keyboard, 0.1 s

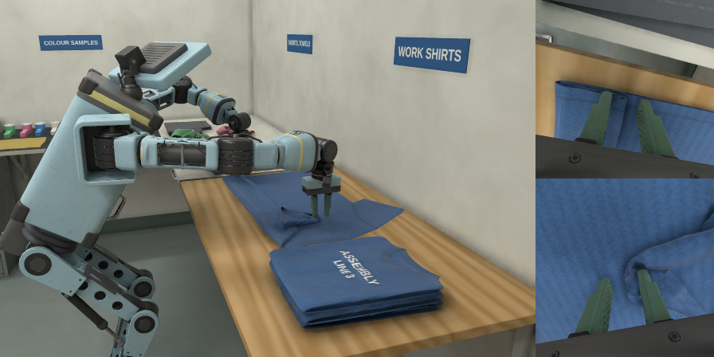R 165 558 1382, 1 100 1, -96 1 -30, 30. L -115 560 1844, -1 100 -1, 95 1 31, 30. Base. Camera 588, 0 30 95, 100 1 0

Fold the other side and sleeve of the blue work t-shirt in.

R> d4 r1 w1 L> d7 w3
